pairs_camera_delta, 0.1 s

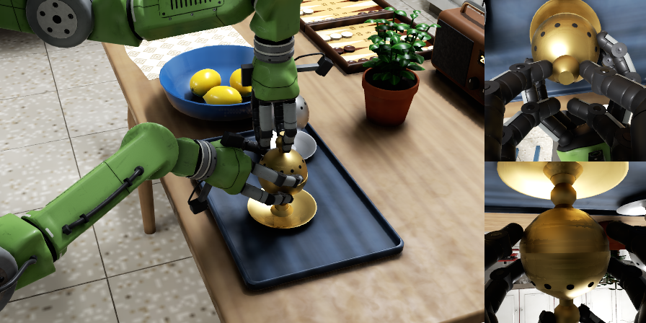R 56 22 1116, 75 15 65, -51 -49 71, 71, tips 19 -43 146, 18 43 147, -18 44 146, -18 -44 146. L 49 -36 1080, 1 82 58, 15 57 -81, 20, tips 19 18 147, 18 -18 147, -18 -12 144, -18 10 144. Camera 754, -1 -82 -58

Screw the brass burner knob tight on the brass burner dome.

R: position x=+0 y=+0 z=+1 rotation rx=+0.0 ry=-0.1 rz=+0.0 grip=-1 thumb thumb_x=+0 thumb_y=+1 thumb_z=+0 index index_x=+0 index_y=+0 index_z=-1 middle middle_x=+0 middle_y=-40 middle_z=-10 ring ring_x=+0 ring_y=+40 ring_z=-10 | L: position x=+0 y=-3 z=+7 rotation rx=+0.7 ry=+18.7 rz=+13.5 grip=-15 thumb thumb_x=-1 thumb_y=-7 thumb_z=-2 index index_x=+0 index_y=+9 index_z=-3 middle middle_x=+0 middle_y=+0 middle_z=+0 ring ring_x=+0 ring_y=+0 ring_z=+0
